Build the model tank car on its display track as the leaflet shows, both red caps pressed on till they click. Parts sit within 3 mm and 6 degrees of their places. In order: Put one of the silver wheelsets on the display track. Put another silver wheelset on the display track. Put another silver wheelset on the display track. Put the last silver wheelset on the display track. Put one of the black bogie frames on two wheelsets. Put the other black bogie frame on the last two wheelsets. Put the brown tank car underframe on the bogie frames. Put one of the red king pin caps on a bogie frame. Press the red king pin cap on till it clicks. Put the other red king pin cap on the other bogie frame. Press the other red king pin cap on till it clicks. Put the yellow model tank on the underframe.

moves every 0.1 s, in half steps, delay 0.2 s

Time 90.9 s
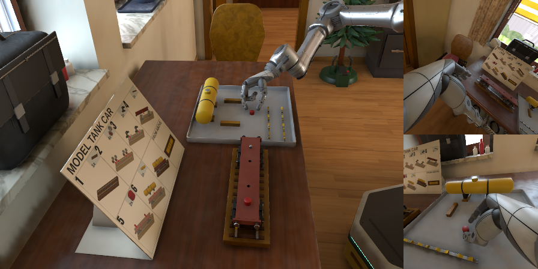C535 R540672527486573433402498518014t515529634i516572636m507547580r489544572e636619615 L607605370454557568577488563104t509510633i525388635m506387635r489387631e738576331

R501502496t501504500i501494500
R503500499i501494500
Ri501496499
Rt500507498i501491497m500500498r500500498
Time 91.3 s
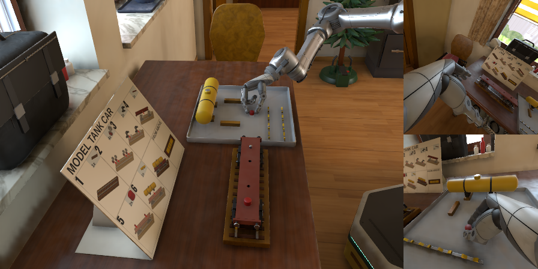C535 R539673525486573433402498518006t516534634i517566636m507547580r489544572e635622614 L607605370454557568577488563104t509510633i525388635m506387635r489387631e738576331

Rt501512496i502486495m500500496r500500497
Rt501514496i502486495r500500497
R502496501t501515496i502485495m500500497r500500497
R500492500t501513496i502487495m500500497r500500497
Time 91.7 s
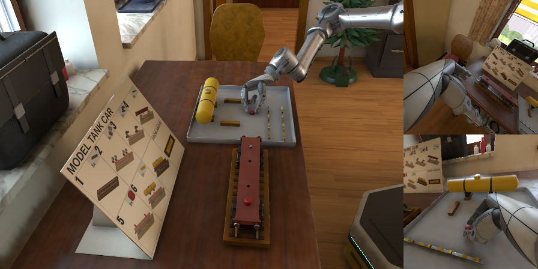C535 R539673524486573433402498518005t516534634i517564636m507547578r489544570e635622614 L607605370454557568577488563104t509510633i525388635m506387635r489387631e738576331

R500478500t501512496i502488496m500500497r500500497
R503462499t501508498i501493498m500500497r500500497
R502446492t501507498i501494498m500500497r500501497
R500436481t501507498m500500497e480456496
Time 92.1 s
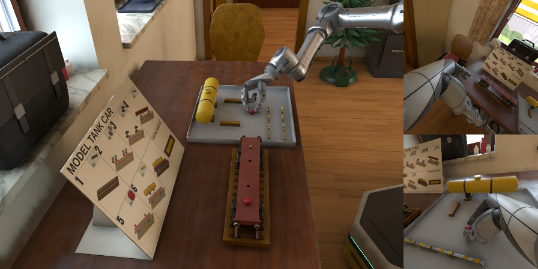C535 R539670524486573433402498518005t516534634i517563635m507547574r490544565e634619615 L607605370454557568577488563104t509510633i525388635m506387635r489387631e738576331

R494432458m500501498
R490432436r500501499
R488440417
R487450406
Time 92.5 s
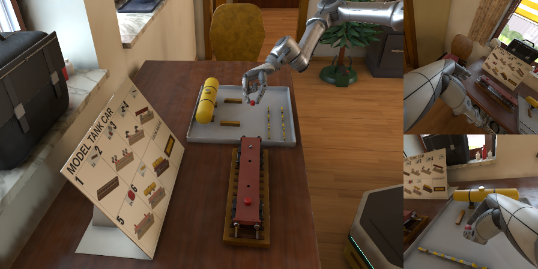C535 R538657518486573433402498519005t516534634i517564636m507548571r489545563e628612612 L607605370454557568577488563104t509510633i525388635m506387635r489387631e738576331

R486466403502500501500e435512438
R487480402t501508498i501492498e436518430
R487492402i501493498e440526425
R487496402t501508498i501492498e445528422
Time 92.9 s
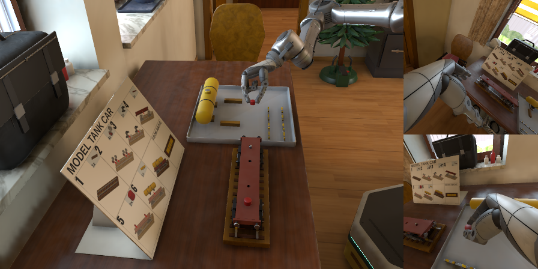C535 R535648498486573433402498518006t516534634i517564636m507548570r489545562e615614599 L607605370454557568577488563104t509510633i525388635m506387635r489387631e738576331

R487498402t501507499i501493498e448528417
R487498402t501509498i501491497e451524414
R487498402t501510498i501490497m500500499r499501499e456522411
R486498403t501512497i502489497m500500498e461516410
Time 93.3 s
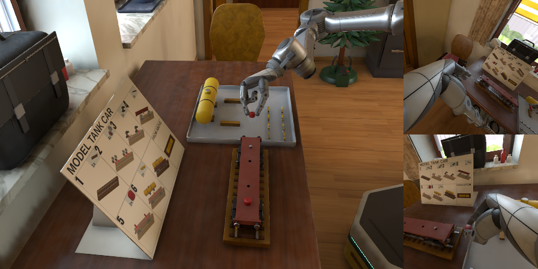C535 R532648476487573433402498518006t516534634i517564636m507548570r489545562e604619582 L607605370454557568577488563104t509510633i525388635m506387635r489387631e738576331

R487498412t501513496i502487496r500501499e467510417
R492498426t502514496i503486495r500500499e476510428
R495502450t502515495i503485494m500500499e485510447
R496508472t502512496i502487495
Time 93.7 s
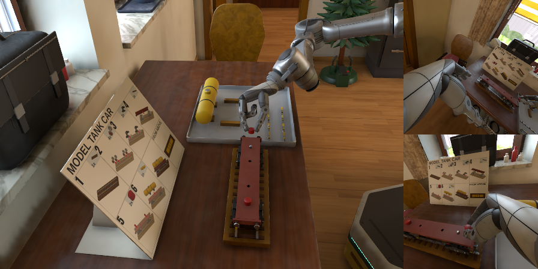C535 R529648456487574434402498518005t516535634i517564636m507548569r489547561e597621565 L607605370454557568577488563104t509510633i525388635m506387635r489387631e738576331

R499512489t502511497i501489497
R501514498t501507498i500494498
R501510503m500500501r500500501
R501504503
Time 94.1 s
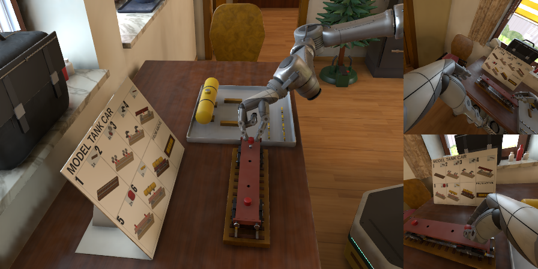C535 R528650450486573434402498518005t516535634i517564636m507548568r489546561e596623560 L607605370454557568577488563104t509510633i525388635m506387635r489387631e738576331

Rm500500502
hold
hold
hold
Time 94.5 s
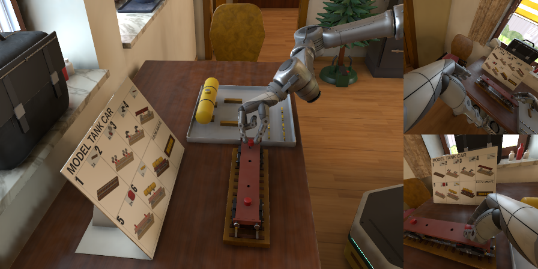C535 R528651450486573433402498518005t516535634i517564636m507548569r489546561e597624560 L607605370454557568577488563104t509510633i525388635m506387635r489387631e738576331

hold
R501498504
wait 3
R503500503
R503502505i501492498r500499501
R502504507498500499500
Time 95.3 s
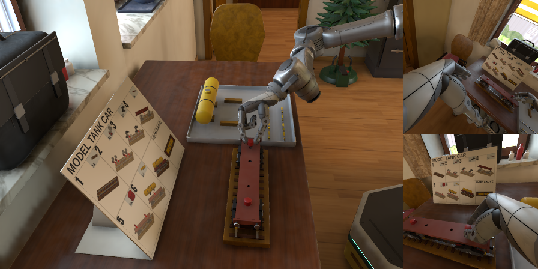C535 R528652450486573433402498518005t516535634i517564636m507548570r489546561e597624561 L607605370454557568577488563104t509510633i525388635m506387635r489387631e738576331

R503506505
R501506503
R501506503
R501506503
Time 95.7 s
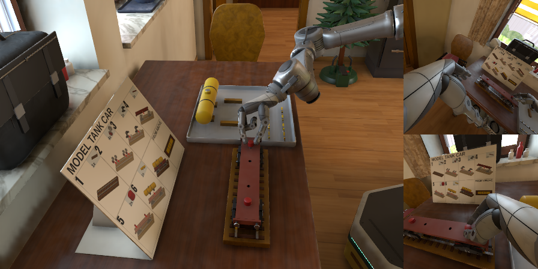C535 R528653451486573433402498518005t516535634i517564636m507548570r489545562e597626561 L607605370454557568577488563104t509510633i525388635m506387635r489387631e738576331

R501506503
R501506503
hold
hold
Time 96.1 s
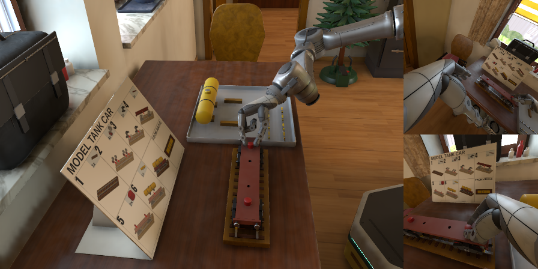C535 R528655451486573433402498518005t516535634i517564636m507548570r489545562e598627561 L607605370454557568577488563104t509510633i525388635m506387635r489387631e738576331

hold
Rt501505499i501494498
Rt500502500i500498500
Rt500499500i500501500
hold
R502494501t500499500i500501500
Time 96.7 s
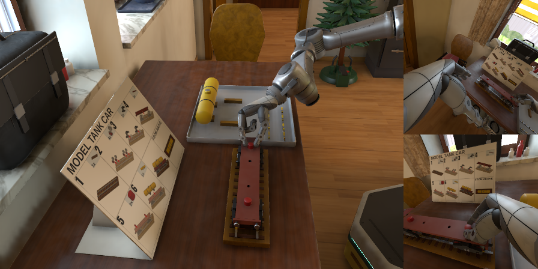C535 R528655451486573433402498518006t516534634i517565636m507548570r489545562e598627561 L607605370454557568577488563104t509510633i525388635m506387635r489387631e738576331

R502490501t500499500i500501500
R501484503t499497500i499503500
R503480503t499496500i499506500m500500502r500499503
R513480500r500499505
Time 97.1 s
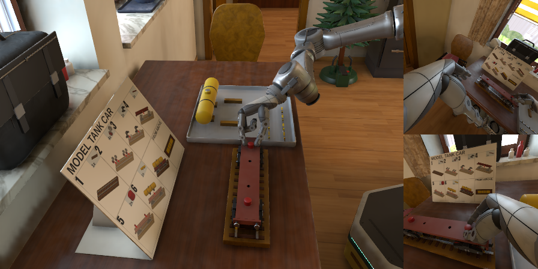C535 R528654451486573433402498518008t516533634i517566636m507549570r489545562e598627561 L607605370454557568577488563104t509510633i525388635m506387635r489387631e738576331

R520484498t500499500m500498505r500499506e497490501
R525490495t500501500i500500499m499499504r500499505e498494499
R522496496
R515506498m500500502r500500502
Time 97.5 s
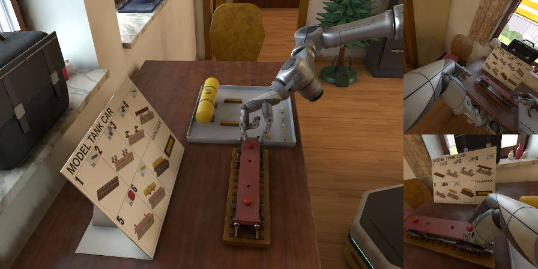C535 R531651451486573433402498518014t515529634i516572636m507547574r489544568e597625562 L607605370454557568577488563104t509510633i525388635m506387635r489387631e738576331

R506510502m500500502
R501510503m500500502
R501510503m500500502
R501516503m500500502
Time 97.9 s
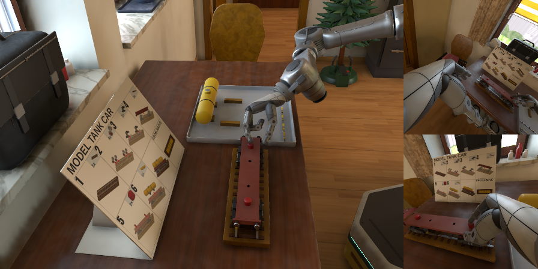C535 R533652450486573433402498518012t515530634i517571635m507547577r489544571e598626562 L607605370454557568577488563104t509510633i525388635m506387635r489387631e738576331

R502518501m500500502
R500522500i499501501m500500502
R499524502
Ri498502501
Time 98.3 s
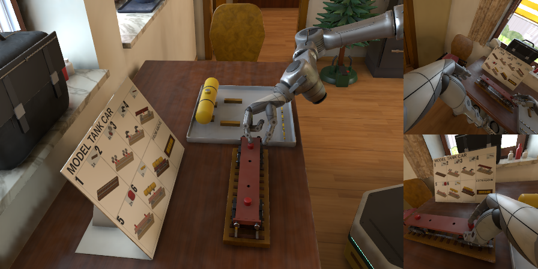C535 R533652450485572433402497518012t515530634i517570635m507547579r489544571e598627562 L608605370454557568577488563104t509510633i525388635m506387635r489387631e738576331

R502522501i497503501
Ri497504501
Ri496504501
R503520499i496505501
R502512501
R502500501t500499500i497506501
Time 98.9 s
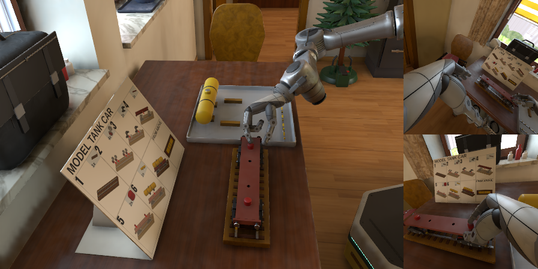C535 R533652450484572432402496518011t515530634i517569635m507547580r489544571e598628562 L608605370454557568577488563104t509510633i525388635m506387635r489387631e737576331

R501478504t499495500i496510501e492474500
R497456510t499492499i497515500e490462505
R492456527t498490499i499511499
R485474548t498489500i501507499
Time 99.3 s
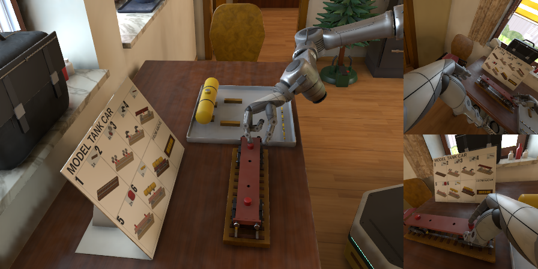C535 R533651450486573433402498518016t515529634i515575636m507547580r489544571e597625562 L607606370454557568577488563104t509510633i525388635m506387635r489387631e738576331

R473490573t498489500i502506500
R463496591501500498500t498489500i501508500e519478560
R460498603t498490500i500510500e523476566
R459496605t498490500i500510500e525476562
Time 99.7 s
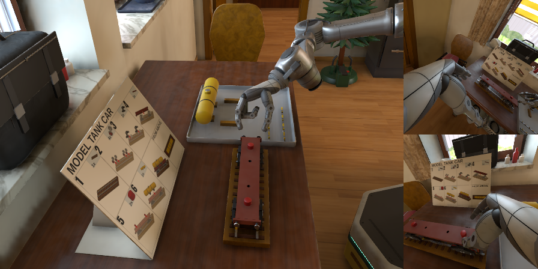C535 R528645462486573433402498518038t513514634i516588636m507547580r489544571e600619573 L607605370454557568577488563104t509510633i525388635m506387635r489387631e738576331

R459498605499500497500t498489500i500510500e526474558
R459498605t498489500i500510500e524470551
R458500606e525474548
R459500605500502500500i500504500e523474541
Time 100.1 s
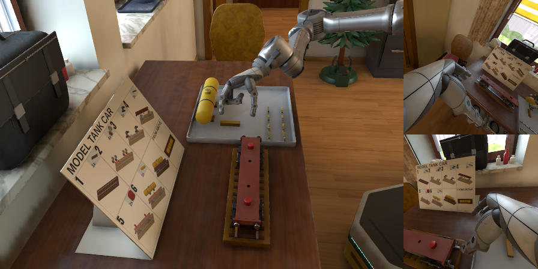C535 R520645481487573433402500518055t511502634i516600636m507547580r489544571e604615583 L607605370454557568577488563104t509510633i525388635m506387635r489387631e738576331

R458498606e520468536
R459496605501502498500
R460498603
R460498601
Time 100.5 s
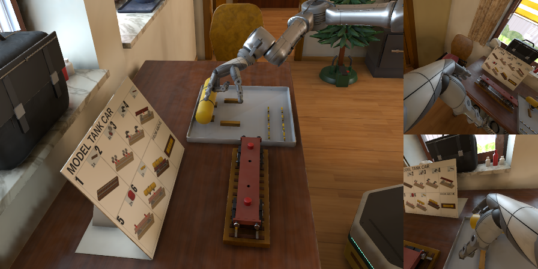C535 R510645503487573433402500519067t509495634i516608635m507547580r489544571e609608593 L607605370454557568577488563104t509510633i525388635m506387635r489387631e738576331

R466502590
R473504573
R481512547501500498500
R490518524
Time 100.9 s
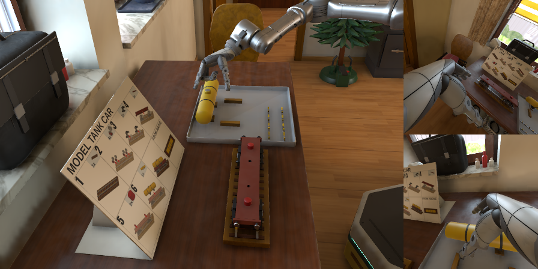C535 R502645524488573433402501519067t509494634i516608635m507547580r489544571e612602597 L607605370454557568577488563104t509510633i525388635m506387635r489387631e738576331

R498512508
hold
hold
hold
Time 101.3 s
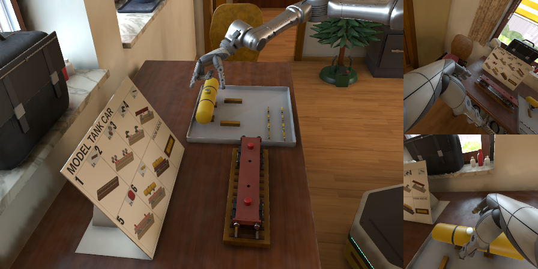C535 R499649531489573433402502519067t509494634i516608635m507547580r489544571e611602596 L607605370454557568577488563104t509510633i525388635m506387635r489387631e738576331

hold
hold
R503498497
hold
hold
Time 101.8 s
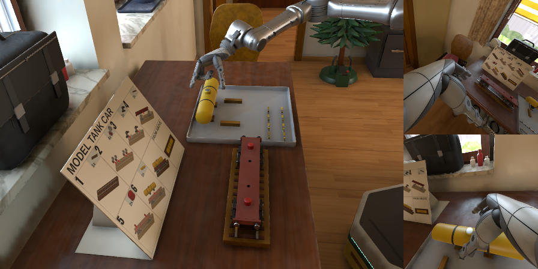C535 R499649531489573433402502519067t509494634i516608635m507547580r489544571e611602596 L607605370454557568577488563104t509510633i525388635m506387635r489387631e738576331

hold
Ri501500500m500500501
Rt500499500i503501500m499501512r500498506
Rt500497499i506503499m498512534r500500526
Rt499496499i507505499m499543549r499529553
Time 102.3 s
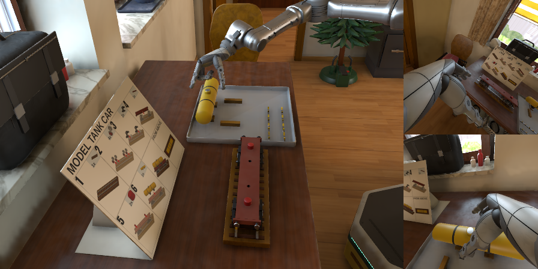C535 R499648530489573433402502519066t509494634i516608636m507547580r489544571e611602596 L607605370454557568577488563104t509510633i525388635m506387635r489387631e738576331

Ri506506499m500556540r498559552
Rm501545517r500558530
Rm501523501r501536506
Rm501512499r501519498
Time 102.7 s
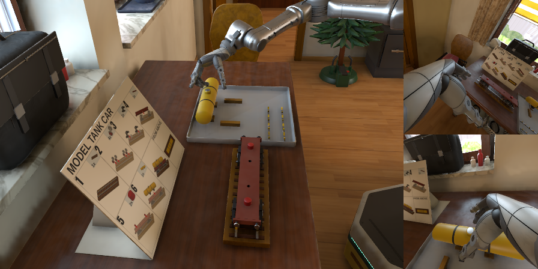C535 R499649530489573433402502519096t509490633i524611635m506595636r487584632e611602596 L607605370454557568577488563104t509510633i525388635m506387635r489387631e738576331

hold
hold
R502504501t501505501i500494501m500494501r500496500
R502510501t501508501i500491501m500489501r500491500
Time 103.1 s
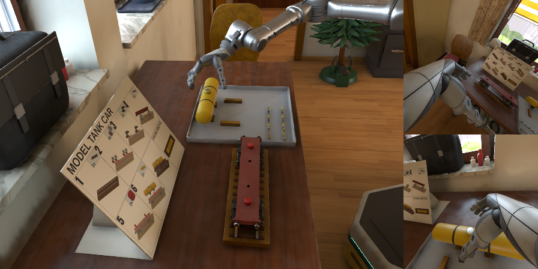C535 R499648530489573433402502519104t509490633i525613635m507611635r488611632e611602596 L607605370454557568577488563104t509510633i525388635m506387635r489387631e738576331

R502518501t502510500i500489500m500488500r500489500
R502522501t502510500i500490500m500489500r500490500
R502526501t502509500i500490500m500490500r500490500
R501526503t502510500i500490500m500495500r500489500e494510492
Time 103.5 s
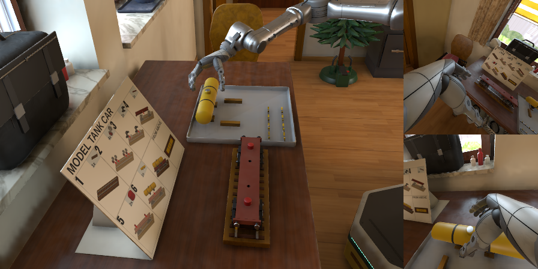C535 R499651530489573433402502519087t510498634i525603636m507602636r488604631e611604596 L607605370454557568577488563104t509510633i525388635m506387635r489387631e738576331

R502524501t502510500i500490500m500495500r500489500
R503520499t502510500i500490500m500493500r500489500
R502518501t502510500i500490500m500491500r500490500
R502512501t502510500i500489500m500490500r500490500
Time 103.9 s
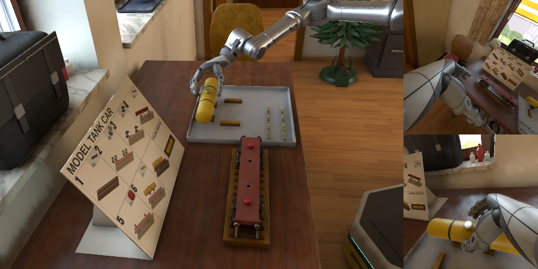C535 R499656530489573433402502519064t512511634i525590636m507592636r488590631e611606595 L607605370454557568577488563104t509510633i525388635m506387635r489387631e738575331

R502508501t500498500i500495500m500489500r500502500
Rt500499500i500499500m500499500r500499500
Rt501511499i499495499m500498499r500498499
Rt502524496i499489498m499496498r500497499
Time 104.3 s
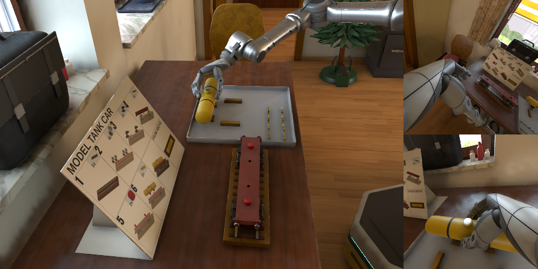C535 R499659530488573433402502519048t513516634i525579636m507583636r489583632e611608595 L607605370454557568577488563104t509510633i525388635m506387635r489387631e738575331

R504502501t503532493i499485496m499492497r500496499
Rt503530493
Rt503531493i498483496m500490498
Rt503530493
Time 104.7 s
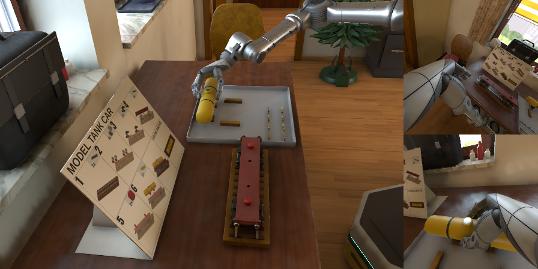C535 R499660530488573433402502519047t513517634i525578635m506583635r488583631e611608595 L607605370454557568577488563104t509510633i525388635m506387635r489387631e738575331

Rt503530493
R501498503t503530493
R501494503t503530493
R502478501t503530493
R503460499t503530493
R505442491t503530493
R508432480t503530493
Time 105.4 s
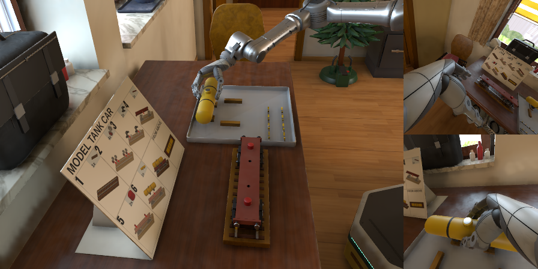C535 R499658530489573433402502519047t513517634i525578635m507583636r488583631e611607595 L607605370454557568577488563104t509510633i525388635m506387635r489387631e738575331

R512428455t503530493
R516432434t503530493e488476486
R522442415t503530493e480484477
R525454405t503530493e476498469
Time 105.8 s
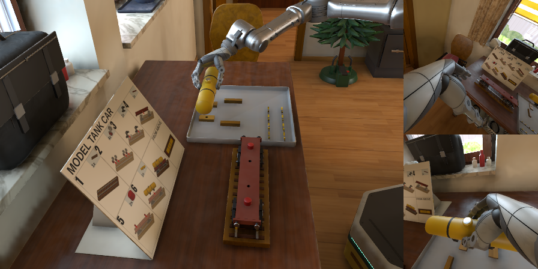C535 R501644523488573433402502519047t513517634i525578635m507583636r488583631e610601595 L607605370454557568577488563104t509510633i525388635m506387635r489387631e738576331

R525472399t503530493e474510463
R525486399t503530493e471514458
R525494401t503530493e471518453
R525496401t503530493e470518449
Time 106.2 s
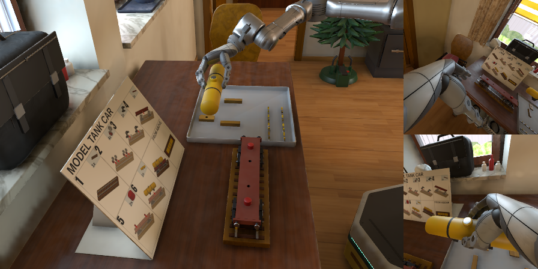C535 R505636503488573433402502519047t513517634i525578635m507583636r488583631e605601588 L607605370454557568577488563104t509510633i525388635m506387635r489387631e738576331

R525498399t503530493e471518445
R525498399t503530493e472518441
R525496401t503530493e473520437
R524498403499500502500t503530493e471518430
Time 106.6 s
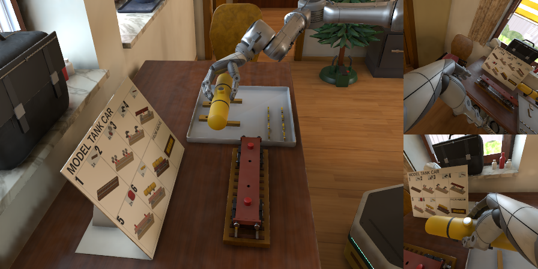C535 R510636481488573433402502519047t513517634i525578635m507583636r488583631e599605577 L607605370454557568577488563104t509510633i525388635m506387635r489387631e738576331

R525498401t503530493e476516430
R525498401t503530493e477510426
R525496401t503530493
R526498403t503530493
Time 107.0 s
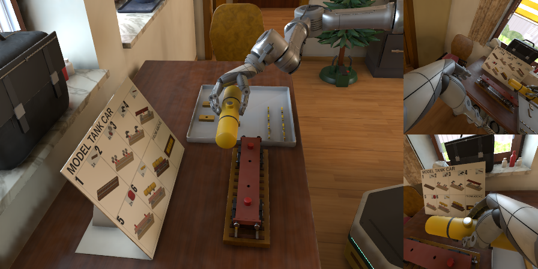C535 R515635459488573433402502519047t513517634i525578635m507583636r488583631e594608562 L607605370454557568577488563104t509510633i525388635m506387635r489387631e738576331

R526496403t503530493
R523498405t503530493e489504415
R523498413t503530493e493498422
R521496425t503530493
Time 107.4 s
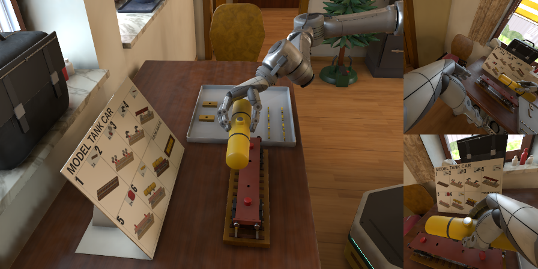C535 R519636441488573433402502519047t513517634i525578635m507583636r488583631e591610549 L607605370454557568577488563104t509510633i525388635m506387635r489387631e738576331

R514500448t503530493
R510506469t503530493
R505512489t503530493
R502516501t502530493
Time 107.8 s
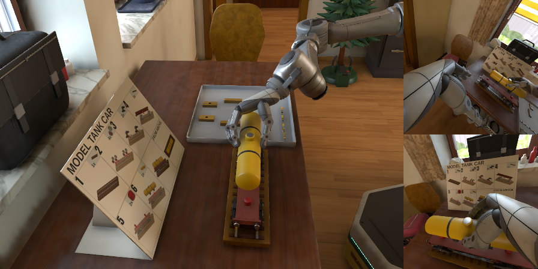C535 R523636424488573433402501519047t513517634i525578635m507583636r488583631e590610535 L607605370454557568577488563104t509510633i525388635m506387635r489387631e738576331

R501510503t502530493
Rt502530493
Rt502530493
Rt502530493
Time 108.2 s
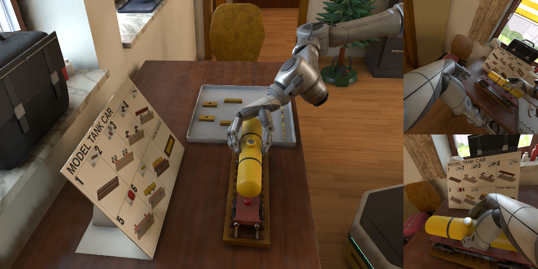C535 R523639422488573433402501519047t513517634i525578635m507583636r488583631e591612533 L607605370454557568577488563104t509510633i525388635m506387635r489387631e738576331

Rt502530493r501496500
Rt502530493
R503496505t502530493
Rt502530493
R503496505t502530493r500495499
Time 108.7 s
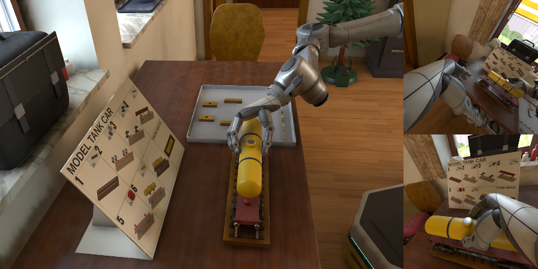C535 R524639422488573433402501519047t513517634i525578635m507583636r489583631e591612533 L607605370454557568577488563104t509510633i525388635m506387635r489387631e738576331

Rt502530493
Rt502530493
Rt503530493
R501498503t503531493
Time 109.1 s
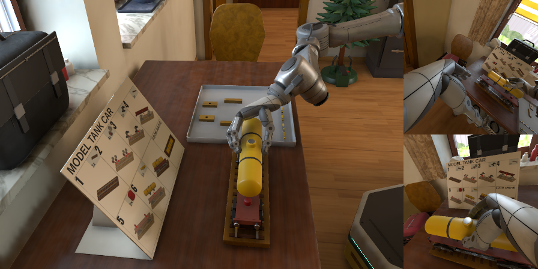C535 R524639423488573433402501519047t513517634i525578635m507583636r489582631e591612533 L607605370454557568577488563104t509510633i525388635m506387635r489387631e738576331

R499500504497500501500t503531493
R499504504t503531493
R501506504497500501500t503531493
R501506503t503531493
R502506501t503531493
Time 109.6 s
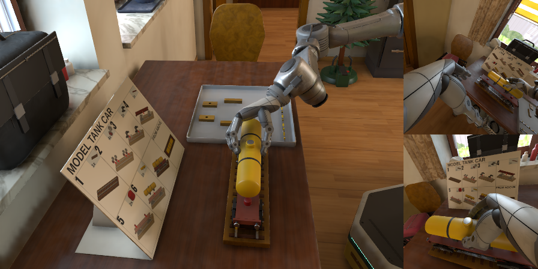C535 R523640423487572432402501519047t513517634i525578635m507583636r489582631e591614534 L607605370454557568577488563104t509510633i525388635m506387635r489387631e738576331

R504506501t503531493
R503506503t503531493
R501504503t503531493
R501506503t503531493
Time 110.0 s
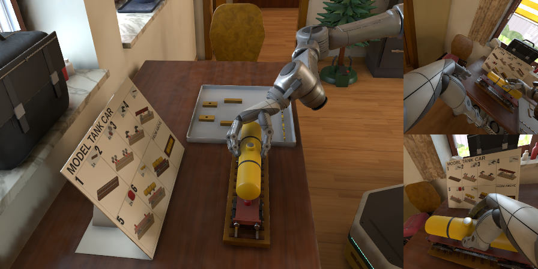C535 R523642423487572432402501519047t513517634i525578635m507583636r489582631e591615534 L607605370454557568577488563104t509510633i525388635m506387635r489387631e738576331

R503506503t503531493
R503506503t503531493
R501504503t503531493
Rt503531493
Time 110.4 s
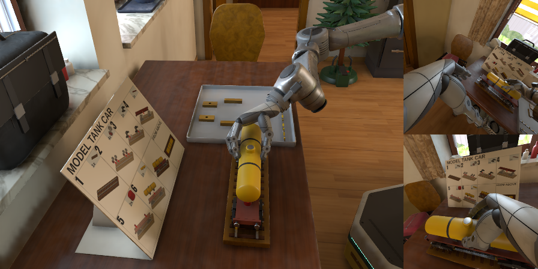C535 R523644423487572432402501519047t513517634i525578635m507583636r489582631e591616534 L607605370454557568577488563104t509510633i525388635m506387635r489387631e738576331

Rt503531493
Rt503531493
Rt503531493
Rt501516498i499492499m500495499r500498500
Rt500501500i500499500m500499500r500499500
Rt500499500i500501500m500501500r500501500
hold
Rt500500499i500501500m500501500r500501500
Ri500501500m500501500r500502500
Rt499497500i500505500m500504500r500505500
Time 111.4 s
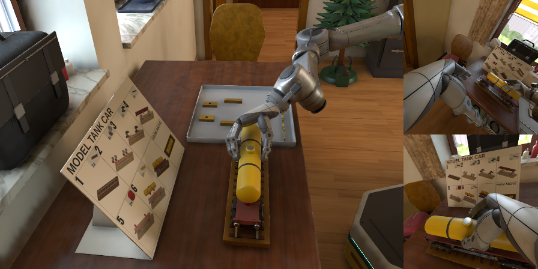C535 R523644423487572432402501519052t513514634i525580636m507584636r489584631e591617534 L607605370454557568577488563104t509510633i525388635m506387635r489387631e738576331

R501494503t499494500i500512499m500507499r500508500e499490497
R501484503t499492500i500512499m500509499r500510500
R503468503t499492500i500511500m500510500r500510500
R504454501t499491500i500510500m500511500r500510500
R502440501t499492500i500509500m500509500r500509500
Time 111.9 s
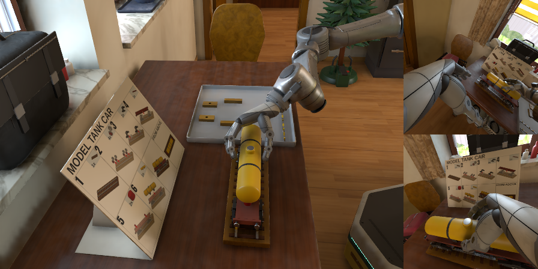C535 R523643423487572432402501519066t512509634i525591635m507591635r489592632e591615534 L607605370454557568577488563104t509510633i525388635m506387635r489387631e738576331

R505436506t499496500m500505500r500505500
R511436512498500499500m500501500e495460511
R526446525496500501500
R541460542491500501500
